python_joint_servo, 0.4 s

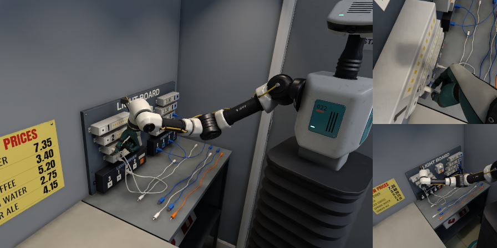R joints 25 45 81 19 -101 166, 456 -628 205, 64 -30 -70, -77 -27 -58, 0, tips 8 38 123, 16 58 126, 6 44 70, -10 41 62, -22 39 56. Torso joints 457. Base. Camera 900 194 701, -66 -65 -38, -71 70 6
arm.servo_j([0.433, 0.786, 1.415, 0.329, -1.766, 2.894])
arm.gripper.move(0.000)
arm.move_thumb(0.008, 0.038, 0.123)
arm.move_index(0.016, 0.058, 0.126)
arm.move_middle(0.006, 0.044, 0.070)
arm.move_ring(-0.010, 0.041, 0.062)
arm.move_little(-0.022, 0.039, 0.056)
torso.move(0.457)
base.move(0.000, 0.000, 0.000)

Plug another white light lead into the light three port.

arm.servo_j([0.418, 0.783, 1.447, 0.326, -1.779, 2.912])
arm.gripper.move(0.014)
arm.move_thumb(0.015, 0.027, 0.125)
arm.move_index(0.015, 0.067, 0.125)
arm.move_middle(0.006, 0.044, 0.074)
arm.move_ring(-0.010, 0.040, 0.066)
arm.move_little(-0.022, 0.040, 0.059)
